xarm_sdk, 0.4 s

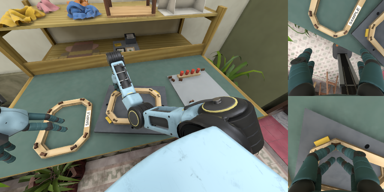R 559 -217 927, 1 0 -100, -30 -95 0, 2, tips 18 -9 131, 19 9 131, -19 9 131, -19 -9 131. L 384 148 1107, 0 0 -100, 0 -100 0, 112, tips 19 66 131, 19 -66 131, -19 -66 131, -19 66 131. Base. Head -39 52. Camera 112 -46 1427, 48 -39 -79, -62 -78 0
right.set_servo_cartesian([559.4, -217.0, 926.6, -180.0, -0.8, -17.6])
right.set_gripper_position(15)
right.move_thumb(18.4, -9.4, 131.3)
right.move_index(18.6, 8.8, 131.2)
right.move_middle(-18.6, 9.2, 130.8)
right.move_ring(-18.6, -9.4, 131.3)
left.set_servo_cartesian([383.8, 147.6, 1106.6, 180.0, 0.0, 0.0])
left.set_gripper_position(850)
left.move_thumb(18.6, 66.1, 131.0)
left.move_index(18.6, -66.1, 131.1)
left.move_middle(-18.6, -66.1, 131.1)
left.move_ring(-18.6, 66.1, 131.0)
base.move(0.0, 0.0, 0.0)
head.move(-38.6, 51.7)

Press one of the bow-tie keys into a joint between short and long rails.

right.set_servo_cartesian([558.5, -217.4, 943.8, -180.0, -0.5, -17.6])
right.set_gripper_position(31)
right.move_thumb(18.6, -9.8, 131.3)
right.move_index(18.6, 9.9, 131.8)
right.move_middle(-18.6, 9.1, 130.9)
right.move_ring(-18.6, -9.0, 130.8)
left.set_servo_cartesian([384.2, 147.2, 1106.4, 179.9, 0.1, 0.0])
